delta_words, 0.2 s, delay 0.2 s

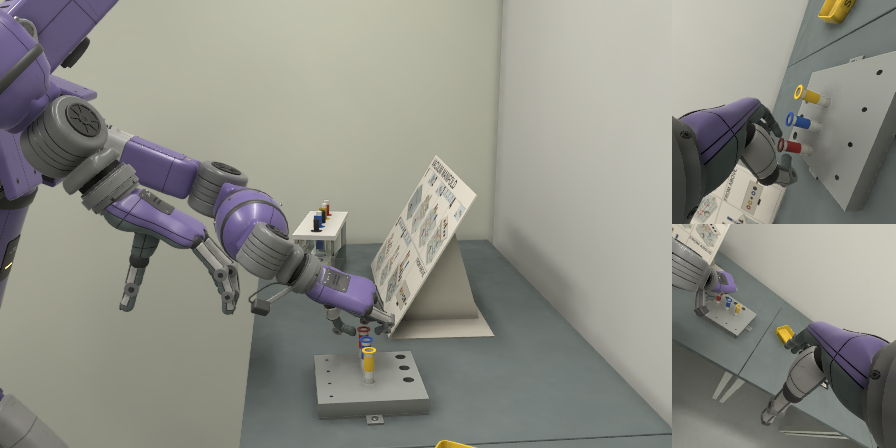R -188 297 781, 0 100 0, 100 0 6, 96, tips 15 -12 123, 21 106 124, 4 106 125, -13 107 122. L 43 472 1072, 33 84 43, -91 17 38, 18, tips 17 -24 107, 17 -70 108, 6 -43 74, -10 -40 66. Base. Camera 537, 0 26 97, 100 2 0

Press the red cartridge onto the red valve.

R right 0 L right 1 down 9 tipaway 0 open 1t500500500i500500500m500499500r500500500
